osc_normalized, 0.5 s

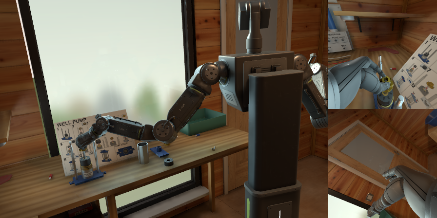R 399 -432 461, 75 65 12, 66 -74 -16, 81, tips 13 -10 103, 18 89 104, 3 90 105, -11 90 102, -24 88 86. L 261 807 185, 61 21 -77, 32 -95 0, 7, tips 14 -26 104, 13 -52 105, 6 -38 53, -8 -35 47, -18 -35 43. Base. Camera -973 601 656, 95 -17 -26, -20 -98 -8

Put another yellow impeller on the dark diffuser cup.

[0.000, 0.000, 0.000, 0.000, 0.000, 0.000, -1.00, 0.000, 0.000, 0.000, 0.000, 0.000, 0.000, 0.000, 0.000, 0.000, 0.000, 0.000, 0.000, 0.000, 0.000, 0.000, -0.002, 0.000, -0.021, 0.000, 0.000, 0.000, 1.00, 0.000, 0.000, 0.000, 0.000, 0.000, 0.000, 0.000, 0.000, 0.000, 0.000, 0.000, 0.000, 0.000, 0.000, 0.000, 0.000, 0.000, 0.000]
